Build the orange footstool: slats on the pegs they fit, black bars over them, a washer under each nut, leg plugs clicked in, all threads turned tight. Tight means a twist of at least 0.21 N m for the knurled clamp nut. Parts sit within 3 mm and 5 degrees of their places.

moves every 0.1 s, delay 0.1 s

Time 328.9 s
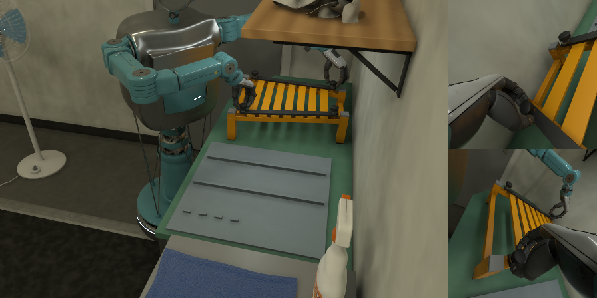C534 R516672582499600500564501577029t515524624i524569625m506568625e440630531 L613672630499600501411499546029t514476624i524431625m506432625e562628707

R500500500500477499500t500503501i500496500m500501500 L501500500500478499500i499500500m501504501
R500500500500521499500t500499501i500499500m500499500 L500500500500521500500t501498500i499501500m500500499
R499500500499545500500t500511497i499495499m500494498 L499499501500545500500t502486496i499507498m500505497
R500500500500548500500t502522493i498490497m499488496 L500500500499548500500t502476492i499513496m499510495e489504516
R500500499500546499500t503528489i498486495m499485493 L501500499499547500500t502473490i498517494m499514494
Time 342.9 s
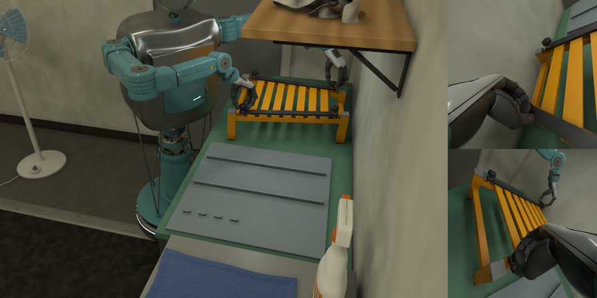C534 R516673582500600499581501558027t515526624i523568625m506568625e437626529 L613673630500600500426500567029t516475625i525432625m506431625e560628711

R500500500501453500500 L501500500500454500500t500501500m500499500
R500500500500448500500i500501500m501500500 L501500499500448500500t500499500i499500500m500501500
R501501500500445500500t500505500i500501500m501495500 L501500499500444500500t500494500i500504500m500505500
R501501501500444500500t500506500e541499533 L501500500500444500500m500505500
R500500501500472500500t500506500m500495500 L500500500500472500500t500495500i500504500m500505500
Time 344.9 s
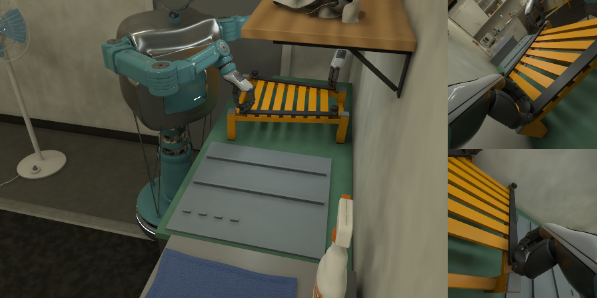C534 R516673582500600500583500445024t513527624i524566625m507565625e449625537 L613673630499600500537500593024t514473625i524434625m506435625e570626694

R499499500500449500500t501499499i500503500m500503500 L499499501501449499500t500502500i500497500m500498500
R500500500500448500500i500503500 L500499500500448500500t501503500i500496500m500497500
R501500500500451500500m500502500e477499487 L501500500499450499500i500498500m500498499
R500499500500454500500t500499500i499500500 L501500500499453499500e488503519
R500499499500455500500i500498500 L500499500499455499500
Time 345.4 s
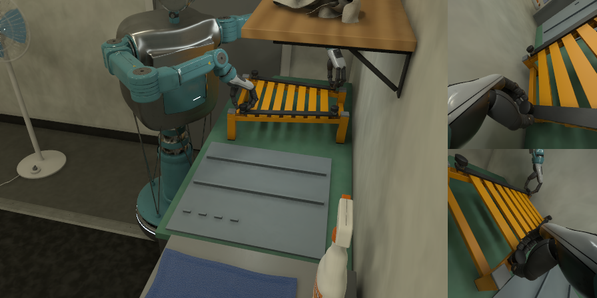C534 R516673582500600499595501532029t514526623i524570625m507569625e436625529 L613673631500600501449499586031t514476624i524430625m506431625e561628710

R501501498501455500500t500499500 L500500499499455500500
R501500499501455500500t502500501i500500501m500498500 L500499499499454500500t501497500i500503500m501501501
R500500500500451500500t502503501i500497501m500495500 L500500500500451500500t501494500i500505500m501504501
R500500501500451500500 L500500500500452499500i500505500
R500501501500485500500t500505500i500494500m500498500e508501506 L501500499500486499500t500495500i500501500m500506500
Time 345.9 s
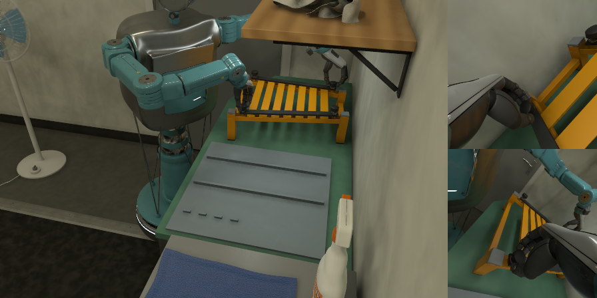C534 R516673582500600500537500593025t515526625i524567626m506566626e445634534 L613673630500600500402500517025t514473625i524433626m507433626e564627705

R500501500499528500500t500501500i500494500m500501500 L500500499500528500500t501500500m500506500
R499500500499547499500t500511497i499495498m500496498e484492489 L499500501500546500500m500506500e486504520
R500500500500547499500t503521494i498490497m499489496e480478488 L500500500500548500500t501489497i499507498m500505497
R499500500501546499500t505531488i498486494m499484493e486476492 L500501499499547501500t501478493i498514496m499510494
R499499500501545499500m499487494 L499500500499546501500t502469488i498518495m499514493
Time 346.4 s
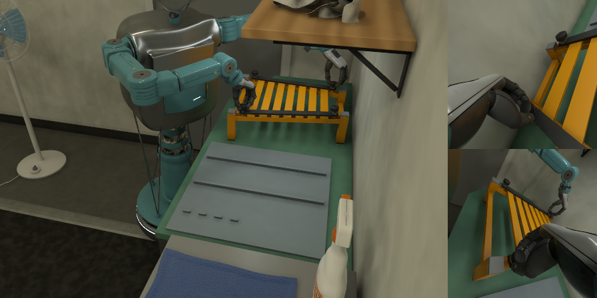C534 R516673582500600499588501548020t514529624i524564625m506564625e436625529 L613673630500600501435499576021t515472624i524434625m506436625e560628710

R500499500501545500500i498485495m500486495 L499499500499545500500i498516495
R500499501500547500500 L499499500499547500500m500514494
R500499501500550500500t506529489 L499499500500550500500
R500499501500553499500m499486494 L499499500500553500500
R500499501499555500500 L499499500500554500500
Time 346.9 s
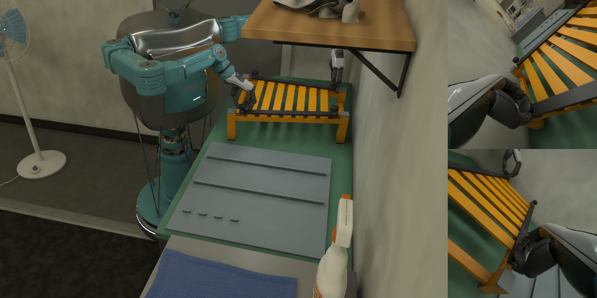C534 R516673582500600501592500461020t514529624i524564625m507563625e445621534 L613673630500600500519500598020t513470624i525435625m506436625e567627699

R500499501499540500500 L499498500500540500500
R500499501499518500500 L499498500501518500500
R500499500500504500500
hold
Rt505527491i497486496m499488495 Lt505474491i497514496m499513495
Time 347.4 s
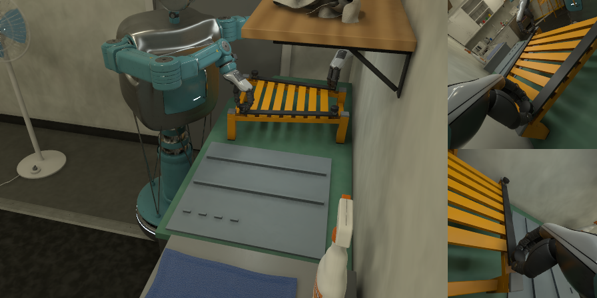C534 R516673582500600500573500431020t514529624i524564625m507563625e453621541 L613673630500600500552500585020t512470624i525436625m507436625e572626689

R501499501500499500500t502512497i499494498m499494498 L499499500500498500500t502488497i499506498m500506498
R501499501500497500500t500499500i501500500m500501500 L499499501500496500500t500501500i500499500m501500500
R500499500500482501500i500501500e488497490 L499499501501482500500m500499500
R500500500500462501500t500499500i500502500m501502500 L499499501502462500500t501501500i500498500m500498500
R500500501501451500500t500499500i500503500m500502500 L499499501501451500500t501501500i500497500m500498500
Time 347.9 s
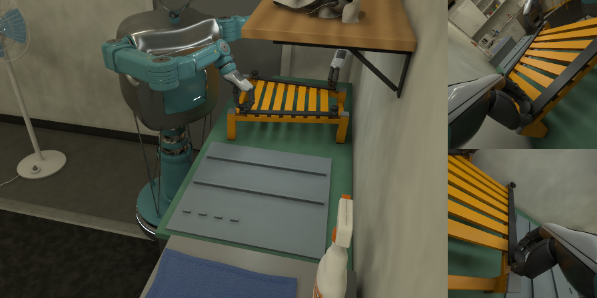C534 R516673582500600499589500454024t515526625i524566626m507565625e448621536 L613673630500600501527499596024t511473624i525434625m507434626e568626697

R500500501501449500500t500497500i500504500m500504500e467506477 L500500501500448499500t501503500i500496500m500497500
R500500500501450500500i500504500m500505500e474501484 L501500500499449499500t503504500i500496500m500497499e481506530
R500500500500454500500i499502500 L501499501498452500500t503502500i500499500m499497499
R500499499500456500500m500502500e491504495 L500499500499455500500i499500500m499499499
R500500499501457500500t501500500m499500500 L500500500500457499500
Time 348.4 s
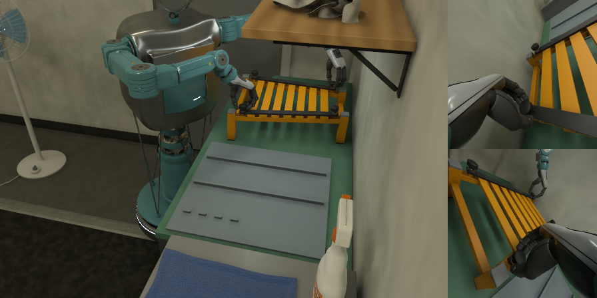C534 R516673582499600499595501533032t515523625i524570626m507570625e437623529 L613673631499600501448499586032t514477624i525430625m506430625e561628709

R501500499501457500500m500499500 L500500499499457499500m500501500
R501500500500455500500m500499500 L500499499499455500500
R500500500500450500500 L501500500500450500500
R500501500500445500500t500505500i500495500m500495500 L501500500500445500500t500495500i500504500m500504500
R500501501500443500500t500506500i500494500m500495500 L501500499500444500500i500505500m500505500
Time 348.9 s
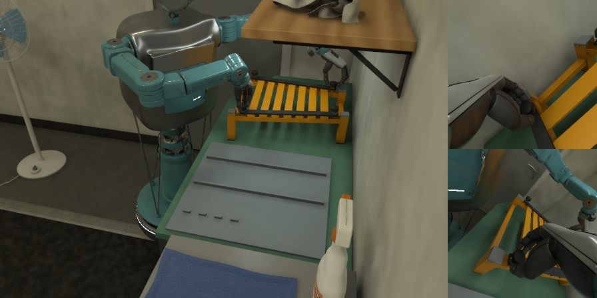C534 R516673582500600500527500596030t515524625i524569626m507569626e446633535 L613673630499600500400499506029t515476624i524431625m506431625e566627702

R500500501500460500500i500494500m500494500e530496525 L500500500500461500500t500495500
R500500500499503500500t500503499i500497499m500498499 L500500500501503500500t501500500i500499500m500505500
R500500500498540500500t500514496i499494498m499494497 L499500500501539500500t502495499i500502500m500501500
R499500499499553500500t501524492i498489496m499490495e461491470 L499500500500553500500t502484496i499507498m500505498
R500500499500553500500t503530488i498486495m499486494 L500500500500553500500t502473491i498514496m500510495
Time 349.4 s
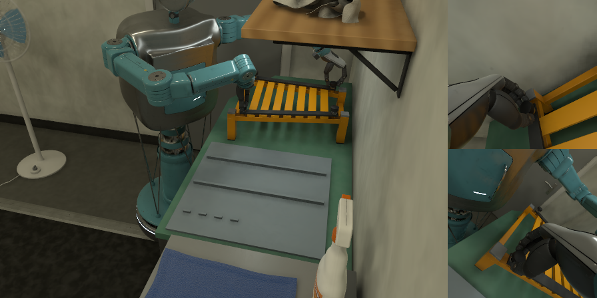C534 R516673582500600499540501592022t515528624i524565625m506565625e444631533 L613673630500600501402499520023t516472624i524433626m506435625e564627705

R500499500500549499500t503529489e481489488 L500500500499549500500t502471489i498517494m500513494e486505521
R500499500500545499500e482473491 L500499500499545500500m499513494
R500499500501543499500e490469496 L500499499499543500500i497517495
R499499500501542499500e497492499 L499499499500542500500i497516495
R500499500501542500500e507517503 L500499499500542500500
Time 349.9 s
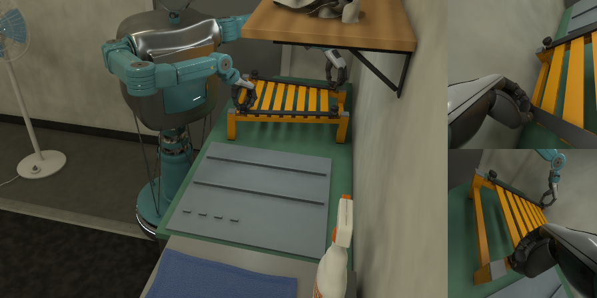C534 R516673582500600500595500531020t515529624i524564625m506565625e436621529 L613673630500600500450500587020t515470624i524434625m505436624e560628710

R500499500500546500500 L500499500500546500500
R500499500500550500500t503525490i497488496m500488495 L499499500500550500500t502475491i498515495m500511495
R500499500500553500500t501512497i499494499m500494498 L499499500500553500500t501489497i499507498m501505498
R500499500500553500500t500499500i500501500m500501500 L499499499500553500500t500501500i499500500m501500500
R500499500499523500500 L499499499500523500500i499499500m500499500
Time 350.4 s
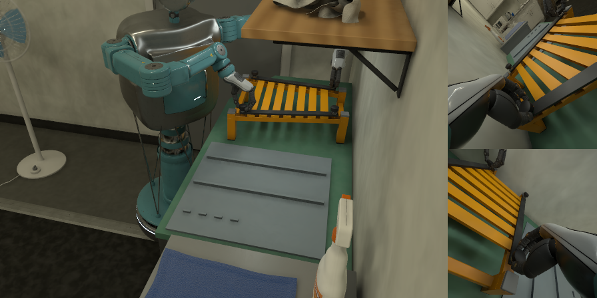C534 R516673582500600501583500444022t515528624i525564625m506565625e450624538 L613673630500600500538500593022t514472624i525434625m505435625e570626694

R500499500499479500500t500499500i500502500m500502500 L499499500501479500500t500501500i500498500m499499500
R499499500500454501500t501500500i500503500m500502500 L499499501501453499500t500501500i500497500m499498500
R499500499500448501500t500499500i500503500m500503500e468504478 L499499501500447499500t501502500i500497500m500497500
R500501500500449500500i500502500e473500483 L500500500499449500500
R500500500501452500500m500501500 L500500500499452500500i500499500
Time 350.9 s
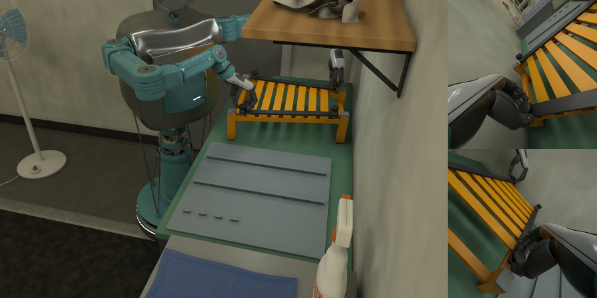C534 R516673582500600499600501508028t515526624i525568625m506569625e438625530 L613673630499600501471499596029t515475624i524430626m505432625e562628708

R500499499501454500500t500498500 L500499500499454499500
R500500499501455500500 L500499500500455499500t500501500m501500500
R501500500501455500500t500499500i499501500 L500500499500455500500
R501500500501452500500t500506500i499496500m501496500 L501500499499453500500t500495500i499506500m501504500
R501500500500448500500t500506500 L501500500499448500500t500495500
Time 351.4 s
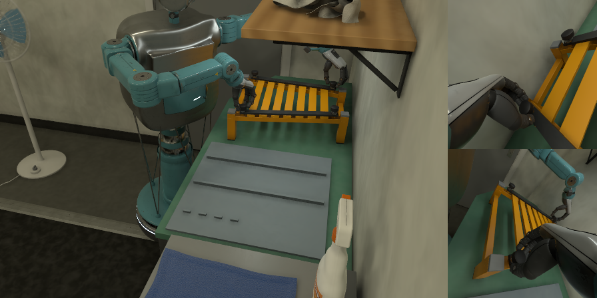C534 R516673582500600500559500581028t515525624i524568625m506568625e440632531 L613673630499600500409499541028t515475624i524431626m506432625e562627708

R500500501500470499500m500496500e518504512 L501500500500469499500i500506500m501504500
R500500500500513500500t500505499i500499500m500498500 L500500500500513499500t501499500i500502499m501500500e496502506
R500500500499541500500t500517495i499494498m500494498 L499500501500542500500t503487496i499505498m500504498
R500500500500547499500t502527490i498489496m499489495 L500500500500547500500t503476492i498511496m499509496
R500500500501545499500t503529489i498487496m499487494e488489494 L500500500500545500500t503471489i498517495m499514494e494503509
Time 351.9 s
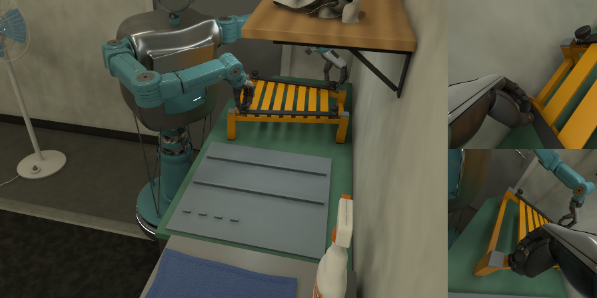C534 R516673582500600499574501567021t515529624i524565625m506566625e438628529 L613673630500600501419500558022t516471624i524434625m506435624e561627710

R500500500501544500500t503529489i498487496m499486494e492484497 L500499500500544500500i498516495
R501499500500544500500 L500499500499544500500i498517495
R501499500500546500500 L500499500500546500500i497516495
R500500500500549500500 L500499499500549500500
R500500499500552499500 L499499499500552500500
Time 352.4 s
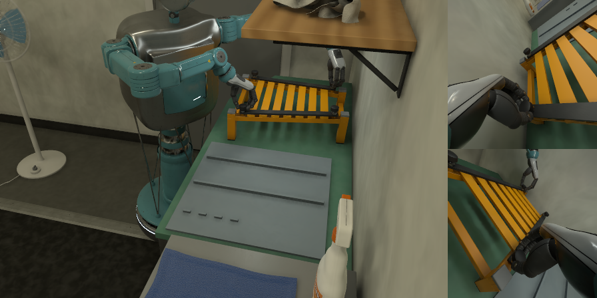C534 R516673582499600500600501499020t515530624i524564625m506565625e438622530 L613673631500600500480500598020t515470624i525434625m506436624e562628708

R501499499500554499500 L499499500500554500500
R500499499500549500500e534495527 L499498500500549500500
R500499499500529500500 L499498499500529500500e511495472
hold
hold
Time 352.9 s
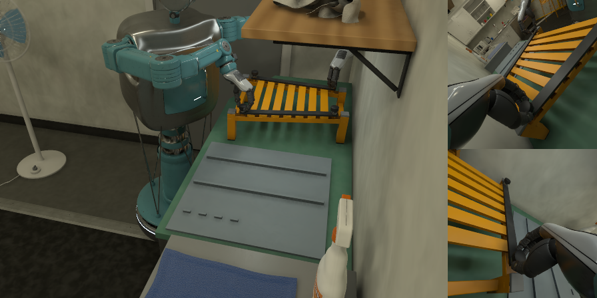C534 R516673582500600500573500432020t515529624i524564625m506565625e453620541 L613673630499600499552501585020t515470624i524435625m506436624e571626690

hold
R500499499500499500500t502520494i499492498m500491497 L499498500501498499500t502482494i498510497m500508497
R500499499500494500500t500505499i500498500m500498500 L499498500501494499500t500496499i500502499m500502499
R500499499500476501500t500499500i500501500m500501500 L499499500501476500500t500501500i500499500m500499500
R500500499500457501500t500499500i500501500m500502500 L499499500500457500500t501501500i500498500m500499500
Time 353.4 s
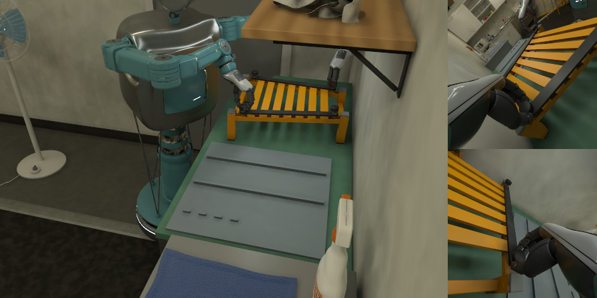C534 R516673582500600500582500443023t516527625i524565625m506565625e450620538 L613673630500600501538499592023t514472624i524434625m506435625e570626694

R499500500501449500500t500499500i500502500 L499499501500449499500t501501500i500498500m500498500
R500500500501448500500t499499500i500502500m500503500e469505479 L500499501500449499500t501502500i500497500m500498500
R500500499501450500500t499498500i500503500e475499485 L500500500499451500500t501502500i500497500m500498500
R500500499501454500500t499498499 L500500500498454500500i500498500m500498499
R500499500501456499500i500502499m500500499 L500500500499456499500
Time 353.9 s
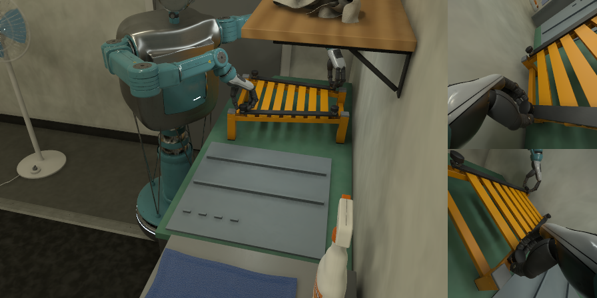C534 R516673582499600499596501529029t515525625i524569625m506569625e437622529 L613673631499600501451499587029t515475624i524430625m506431625e561628710

R501499500502456499500t500498500i500500499m500499500 L500499499500457499500t500501500m500501500
R502499500501457500500t500499500i500499500m501500500 L500500499500457500500m500500501
R501500500500453500500i500500501m500501501 L501500500499453500500
R500500500500448500500i500502501 L501500500499448500500
R500500500501445500500t500505500i500497500m500496500 L500500499500445500500t501496500i500505500m500504500
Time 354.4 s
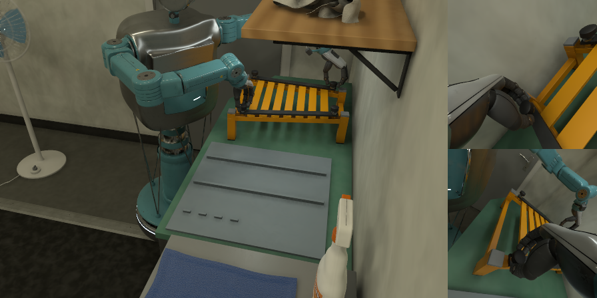C534 R516673582499600499549501587030t515524624i524569625m506569625e440630531 L613673631499600500405500530030t515476624i524430625m506431625e562627708

R501501500500444500500i500495500m500495500e541499533 L500500499500444500500m500505500e522496458
R501501501500472500500m500495500 L500500500501472500500t500496500i500505500
R500500500499517500500t500499500i500495500m500501500 L500499501501517500500t500501500i500501500m500501500
R499500499498546500500t500506499i499497499m500498499e465495472 L499499501501546500500t501488497i499505499m500504498
R499500500499554500500t501517495i499493498m500493497 L499499501500554500500t502477493i498510497m500509496
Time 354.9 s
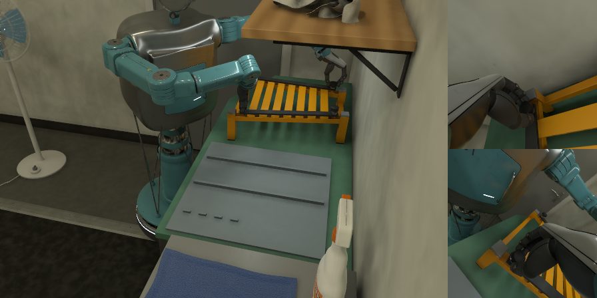C534 R516673582500600499527501596024t515526624i524565626m506566625e447631535 L613673630500600501400500506024t516473624i524434626m506434625e566627702

R500499500500552499500t503528490i498489496m499486494 L500500500499552500500t502471489i498515495m499513494
R500499500501547499500t504529489i498487496m499486494e476475486 L501499500499547500500t502473490
R500499500501543499500t504529489i498486495m499485494 L501499500499543500500t502473490i498516495m499514495
R500499500501541500500e494481498 L501499500499542500500
R500499501500541500500m500487495e502503501 L500499500499542500500
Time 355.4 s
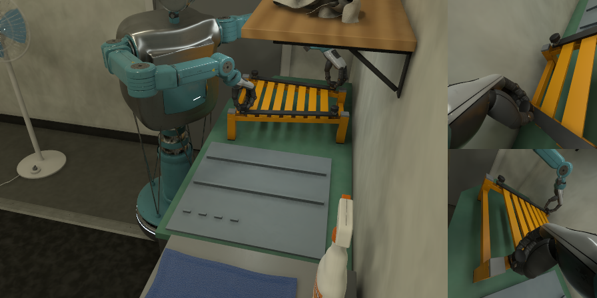C534 R516673582500600500591500543020t515529624i524564625m505564625e436620529 L613673630500600501440499580020t516471624i524435625m505435625e560628710

R500499501500543500500e510518504 L500499500499543500500
R500499501500546499500 L500499500500546500500
R500499500500550500500t503523492i498489496m500489495 L500499500500549500500t501478492i498512496m500511495
R501499500500553500500t501509498i499496499m500496499 L500499500500553500500t500491498i499504499m500504499
R501499500500551500500t500499500i500501500m500501500 L500499500499550500500t500501500i500499500m500499500
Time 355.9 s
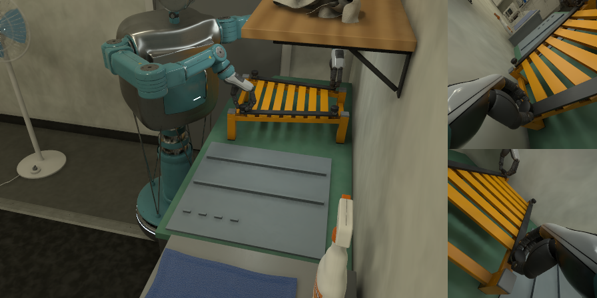C534 R516673582500600500591500458021t515528624i524564625m506564625e446624535 L613673630500600501523500597021t516471624i524435625m505435625e568627698

R500499500499515500500t500499500 L500499500500514500500t500501500i500499500m500499500
R500499500499472500500t501500500i500503500m500502500e481500485 L500500500501472499500t500501500i500498500m500498500
R499500500500451500500t501500500i500503500m500502500 L499499500501451499500t500501500i500498500m500498500
R499500500500448501500t500498500i500504500m500503500 L499500500499448500500t500503500i500497500m500497500
R500500500500450501500t500498499i500502500m500503499e475500485 L501500500499450500500
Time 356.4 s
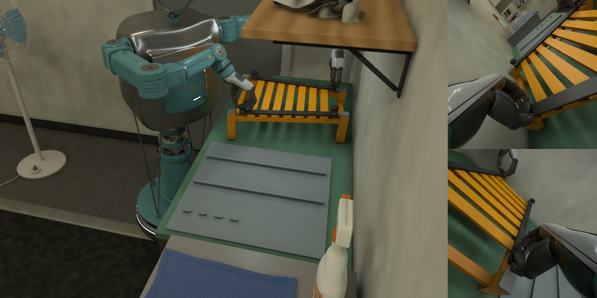C534 R516673582500600500600500494027t515525624i524568625m506567625e440625531 L613673630499600501485499599027t515474624i525432626m505432625e564627706

R500500499501453500500i500501500 L500499500499453499500m500499500e488503519
R500500499501455500500t500499500m500501500 L499499500499454499500
R501500499501455500500 L500500499499455500500i499500500m501500500
R501500500501455500500 L501500500500455500500t500499500i499502500m501501500
R500501500500452500500t500504500i499496500m501496500e519515513 L501500500500451500500t500495500i499506500m501505500
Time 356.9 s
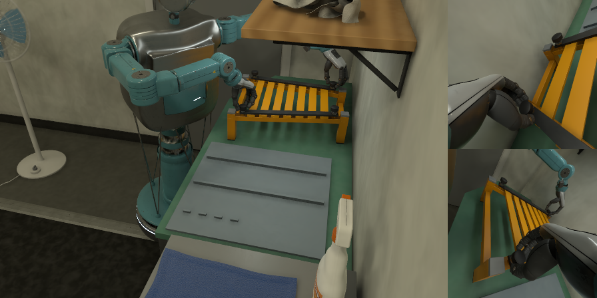C534 R516673582500600500576500565031t515523624i524569625m506569625e437628529 L613673630500600500421499561030t515476624i524431626m506430625e560628711

R500501499500449500500t500505500 L500500499500448500500
R500500500500477499500i500496500m500496500 L500500500500478499500i500506500m500505500
R500501500500521500500t500501500i500501500m500501500e487492491 L500501500500521500500t500499500i500503499m500502499e492505512
R499500500499544500500t501507498i500497499m500497499e475476483 L499500501500544500500t502486496i499506498m500506497
R499499501500546500500t502518495i498492498m500492497 L500500500500547500500t502475492i498512496m499511495
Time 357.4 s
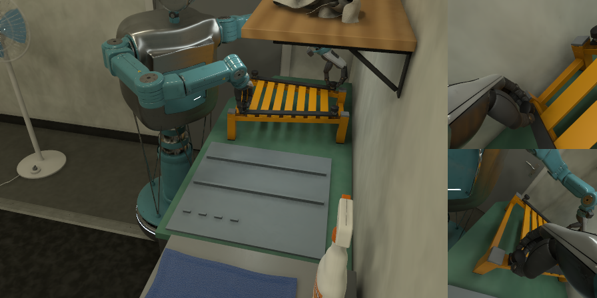C534 R516673582500600499564501577025t514527624i524567625m506566625e439629530 L613673630500600500411500546023t516473624i524435626m507434625e561628709

R500499501500544499500t504528490i498486496m499486495 L500500500500545500500t502471489i498516495m499514494
R500499501500543499500e495486498 L500499500499544500500t502473490
R500499501500543499500t505528490i498486496m499487495 L500499501499543500500t502472489m500514494
R500499501500545500500 L500499500500545500500i497515495
R500499501500548500500 L500499500500548500500t501472489
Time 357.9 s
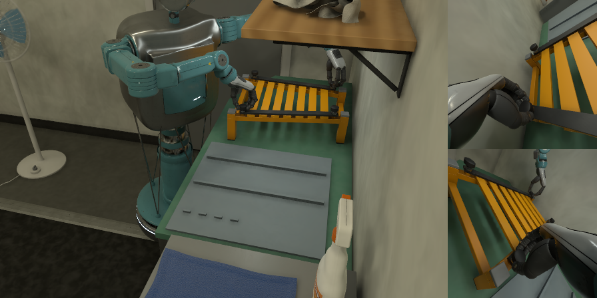C534 R516673582499600500599501515020t514529624i524565625m506563625e437621529 L613673630500600500465500594020t516471624i525436625m506435625e561628710

R500499501500552499500i498486495 L500499500500551500500
R501499501499554499500 L500499500500554500500
R501499501499547500500 L500499500500548500500
R500498501499527500500 L500499500499527500500
hold
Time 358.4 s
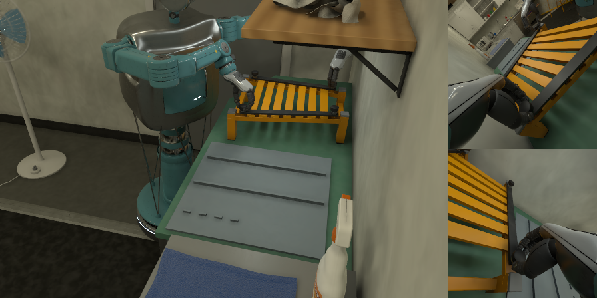C534 R516673582500600500573500432020t514529624i523564625m506563625e453619541 L613673630499600499552501586020t516471624i524436625m507435625e571626690

L499499500
R501499500t505526490i498487496m500489495
Rt503516495i499492498m500494497 Lt501483495i499509497m499509497
R501499500500498500500t500503500i500499500m500499500 L500499500501498500500t500497500i500501500m500502500
R501499500500489500500t500499500i500501500m500501500 L500499500501489500500t500501500i500499500m500499500
R500499500500470500500t500499500i500502500m500501500e479499482 L500500501501470500500t500501500i500498500m500498500
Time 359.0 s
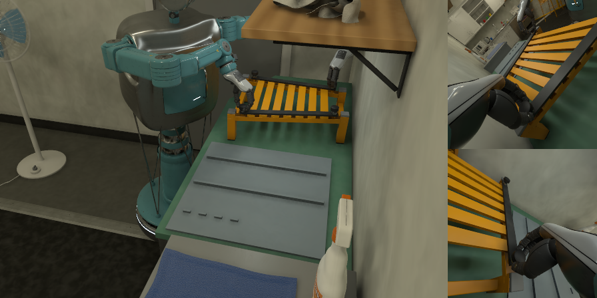C534 R516673582500600500575500434022t514527624i523565625m506564625e452620540 L613673630500600500549500587023t515473625i524436626m506435625e571626691

R500500501500455500500t500499500i500502500m500502500 L500500501500455499500t501501499i500498499m500498499
R499500500500449500500t500499500i500503500m500503500 L500500501499449499500t501502500i500497500m500498500
R500500500501449500500t500498500i500503500m500503500e470505481 L500500500499449500500t501503500i499497500m500497500
R500500500501452500500i500502500m500503500e478499488 L500500500499452500500i499497500m500498500e485504523
R500500499501456500500i500499500m500501500 L500499500499455500500m500499500
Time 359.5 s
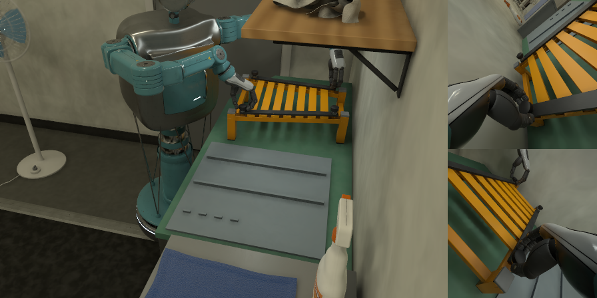C534 R516673582499600500600501502028t514525624i523569625m506567625e439621530 L613673630500600501478499597028t516475624i524432625m507431625e563627707

R500500499501457500500i500499500m500501500 L500500500499457500500i500499500
R501500500500457500500 L500500500500457500500t499500500
R501500500500456499500t501500500i500501500m501501500e513529506 L500500500500456500500
R500500500500452500500 L501500500500452500500
R500501499500447500500t501503500i500498500m501498500 L501500499500447500500t500498500i500502500m500502500
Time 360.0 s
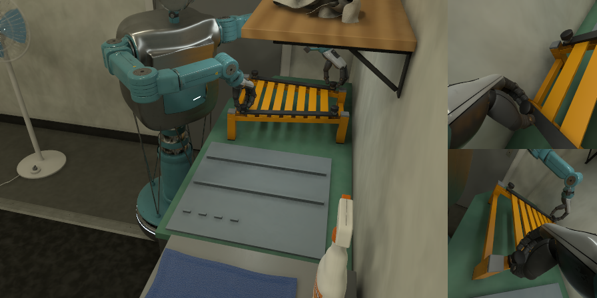C534 R516673582500600500561500579030t514524624i523569625m506569625e441631531 L613673631499600500410499543031t515476624i523430625m507430625e562628707

R500500500500444500500t500505500i500495500m500495500 L501500499500444499500t500495500i500505500m500505500
R500500501500448500500t500505500e539496532 L500500500500448499500
R500500501499485500500t500502500i500501500m500495500 L500500500500485500500t500496500i500505500m500505500
R500500500498528500500i500499500m500499500 L500500500501528501500t501501500m500505500
R499500500498550500500t500512497i500495499m500496498e464494471 L499500501501550500500t502490498i500504499m500504499
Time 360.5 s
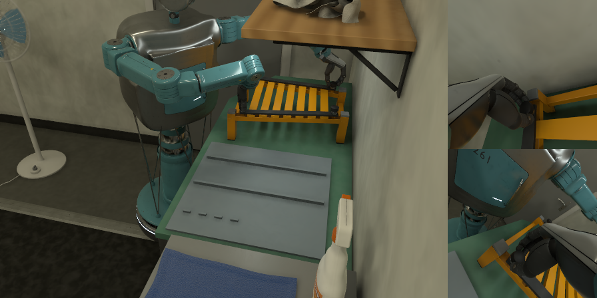C534 R516673582500600501505499600025t516526625i524567625m507565626e449633537 L613673630500600499401500484024t515474625i524435626m507435625e567627699

R500501500500554500500t502522493i499489497m499491496 L499500500500554500500t501479494i499509497m499507497
R500500500501550500500t504531488i498485495m499485493e470479481 L499500500500551500500t502469489i498515495m499512494
R499499500500546499500m499486494 L500500500499547500500t502472489i498516495
R500499500500544500500 L500499500499544500500t503472489i498517494m500514494e496503507
R500499500501542500500t505529489e497492499 L500499500500543500500t503472489
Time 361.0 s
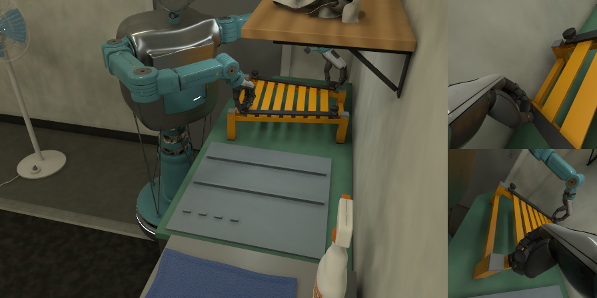C534 R516673582500600499577501564020t514529624i524564625m506564625e437624529 L613673631500600501422500562020t515470624i524435626m506436625e560627710

R500499501501541500500e504511502 L500499499500542500500
R500499500500544500500 L499499500500544501500
R500500500500549500500 L499499500500548501500
R500500500500552500500 L499499500500551500500
R500499500499554500500 L499499500500554500500
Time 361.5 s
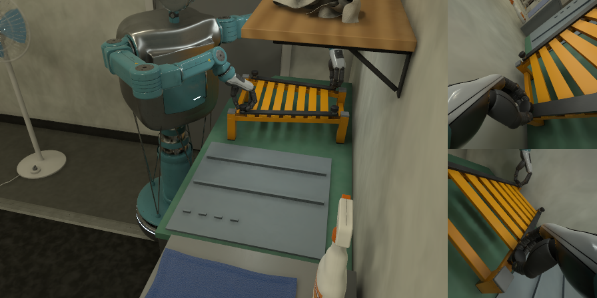C534 R516673582500600501598500478020t513529624i524564625m506564625e444623533 L613673630500600500501500600020t514470624i525435625m507436625e566627701

R500499500499547500500 L498499500500547500500
R500499500499527500500 L498499500500527500500
Rt508529489i497486496
R500499500500502501500
hold
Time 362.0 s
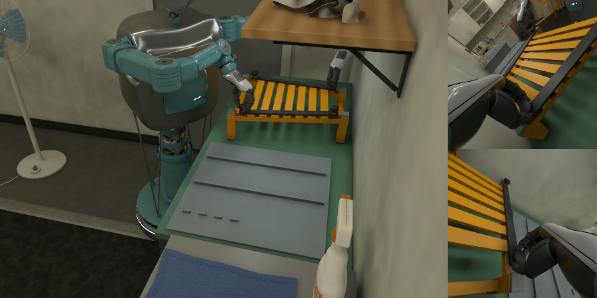C534 R516673582501600500573499432020t513529624i524564625m506564625e453623540 L613673630499600499552501585020t513471624i525436625m507436625e572626689

Rt504518494i499491497m500492497 Lt503482495i498509498m499509497
R500499500500498501500t500503499i500498499m500499499 L499499501501498499500t501497500i500502500m500502500
R500499500500489501500t499499500i500501500m500501500 L499499500501489499500t500501500i500499500m500499500
R500500500500471501500t499499500i500502500m500501500 L499499501501470500500t500501500i500498500m500498500
R499500500500455501500t500499500i500502500m500502500e470501477 L499500501500454500500t501501499i500497499m500498499
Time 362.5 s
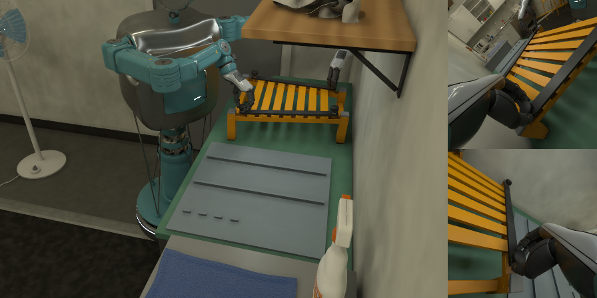C534 R516673582500600500581500441024t513526624i524565625m506566625e449623537 L613673630500600501542500591024t512473625i525435625m507435626e569626695

R499500499500449500500t499499500i500503500m500503500 L499500501500448499500t501501500i500497500m500498500
R499500499500449500500t499498500i500503500m500504500e480504488 L500500500499448499500t501503500i500496500m500497500e480506534
R500500499500452500500m500502500e478499487 L501500500499451500500i500498500m500498499
R500500499501454500500t500498500m501500500 L501499500499454500500
R500499499501455500500t501499500 L499499500499455499500t501501500
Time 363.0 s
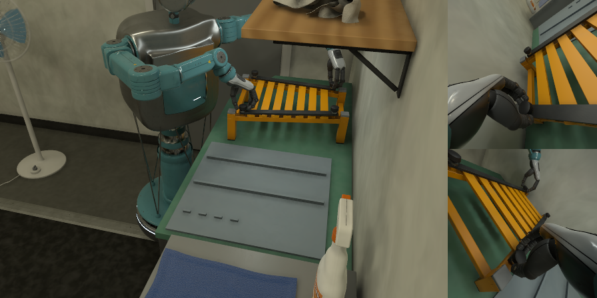C534 R516673582500600499598501519029t513524624i524568625m506569625e438624529 L613673630499600501461499592030t513476624i525430625m507430626e561628709

R500500499501455500500t502500500i500501500 L499500499499455499500i499500500
R501500500501454500500m500501500 L501500499499454500500t501500500m500501500
R501501500500450500500 L501500500500450500500t501500500
R501501500500446500500t501504500i500497500m500497500 L500500500500446500500t501496500i500502500m499502500
R500500500500443500500t501506500i500495500 L500500499500444500500t501495500i500504500m499504500
